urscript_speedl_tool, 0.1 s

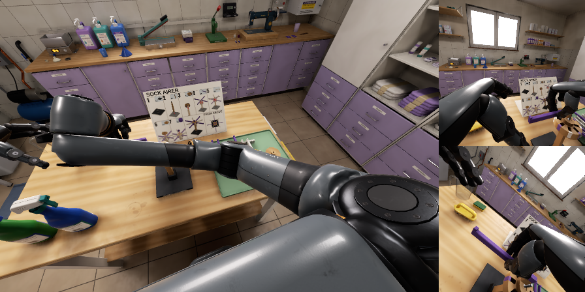R -325 395 329, 0 100 0, -30 0 95, 5, tips 17 36 123, 24 58 124, 6 57 125, -14 43 56. L -480 338 269, 63 72 30, 27 16 -95, 96, tips 17 13 122, 29 -106 123, 6 -107 125, -18 -107 121. Base. Head -20 52. Camera 716, 0 78 62, 100 0 0

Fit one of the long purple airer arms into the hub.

speedl(in_tool([0.002, -0.004, 0.085, 0.03, 0.01, -0.03]), a=5) # right
rq_move(255) # right
set_thumb([0.000, 0.000, 0.000]) # right
set_index([0.000, 0.000, 0.000]) # right
set_middle([0.000, 0.000, 0.000]) # right
set_ring([0.000, 0.000, 0.000]) # right
speedl(in_tool([0.000, 0.000, 0.000, 0.00, 0.00, 0.00]), a=5) # left
rq_move(0) # left
set_thumb([0.000, 0.000, 0.000]) # left
set_index([0.000, 0.000, 0.000]) # left
set_middle([0.000, 0.000, 0.000]) # left
set_ring([0.000, 0.000, 0.000]) # left
set_base([0.000, 0.000, 0.00])
set_head([0.00, 0.00])
